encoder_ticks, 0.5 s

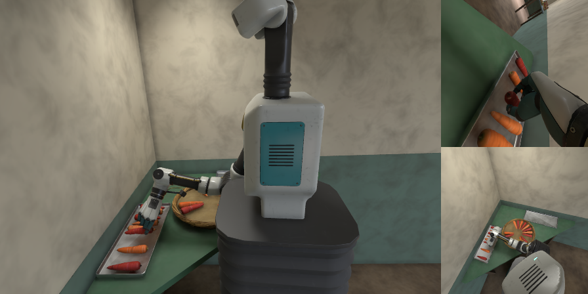R joints 16 11 85 50 -84 -102, 496 -192 50, 40 4 -91, -9 100 0, 13, tips 15 27 124, 16 67 125, 6 44 67, -10 40 60, -21 40 54. Torso joints 453. Base. Camera 45 610 717, 14 -93 -34, -99 -13 -5
2234,2169,3019,2617,1091,885,13,15,27,124,16,67,125,6,44,67,-10,40,60,-21,40,54,453,0,0,2048

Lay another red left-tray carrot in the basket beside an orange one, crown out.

1948,2269,3424,2529,1205,1269,0,17,46,119,18,49,119,6,44,64,-10,42,56,-21,41,52,453,0,0,2048
